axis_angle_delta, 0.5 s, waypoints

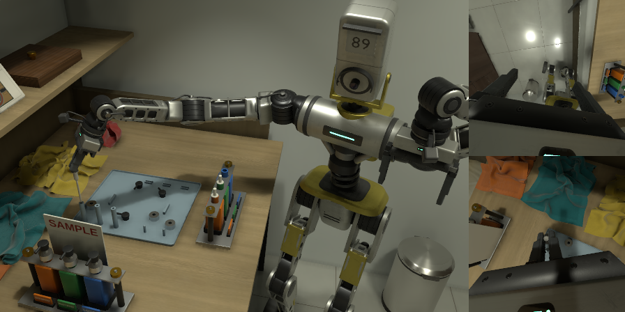R 543 -665 228, 44 -29 -85, -55 -83 0, 9. L 370 236 443, 0 0 -100, 0 -100 0, 110. Base. Camera 1176 293 977, -71 -44 -55, -54 84 4

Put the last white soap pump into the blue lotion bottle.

right position: -5.1 5.3 7.5; rotation: 0.01 0.00 1.00 21.6; gripper: 0.7
left position: 0.0 0.0 0.0
base: 0.0 0.0 0.0
